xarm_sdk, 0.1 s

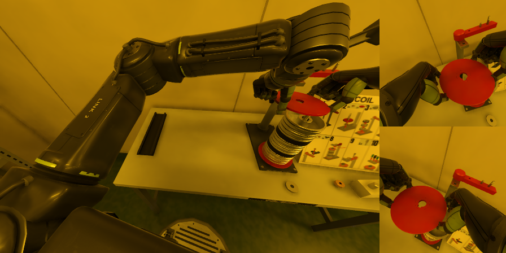R 508 -242 291, -11 36 -93, 96 28 0, 28, tips 12 17 124, 14 76 125, 7 44 73, -9 41 64, -21 39 58. L 471 -130 293, 10 -34 -93, -96 -29 0, 21, tips 13 -22 125, 14 -73 125, 6 -43 72, -10 -41 64, -21 -39 59. Base. Head 17 45. Camera 100 21 515, 67 21 -71, 30 -95 0
right.set_servo_cartesian([507.8, -242.2, 291.0, 179.9, -22.2, 106.6])
right.set_gripper_position(248)
right.move_thumb(12.0, 17.0, 123.8)
right.move_index(14.5, 76.3, 125.0)
right.move_middle(6.5, 43.6, 72.6)
right.move_ring(-9.5, 40.7, 64.2)
right.move_little(-20.8, 39.4, 58.1)
left.set_servo_cartesian([471.3, -129.9, 293.5, 179.9, -20.9, -73.2])
left.set_gripper_position(187)
left.move_thumb(12.7, -21.7, 124.5)
left.move_index(14.5, -72.6, 125.4)
left.move_middle(6.3, -43.2, 72.3)
left.move_ring(-9.8, -40.8, 64.5)
left.move_little(-21.2, -39.4, 58.8)
base.move(0.0, 0.0, 0.0)
head.move(17.3, 45.4)

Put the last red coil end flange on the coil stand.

right.set_servo_cartesian([515.1, -284.1, 297.8, 179.9, -22.4, 107.6])
right.set_gripper_position(238)
right.move_thumb(15.1, 18.4, 124.0)
right.move_index(14.8, 75.5, 125.1)
right.move_middle(6.5, 43.6, 72.0)
right.move_ring(-9.5, 40.6, 63.6)
right.move_little(-21.0, 39.6, 57.6)
left.set_servo_cartesian([476.8, -174.6, 299.3, 180.2, -21.2, -72.8])
left.set_gripper_position(177)
left.move_thumb(14.7, -22.4, 124.6)
left.move_index(15.1, -71.6, 125.2)
left.move_middle(6.2, -43.5, 72.1)
left.move_little(-20.9, -39.4, 58.9)
base.move(0.1, -0.1, 0.0)
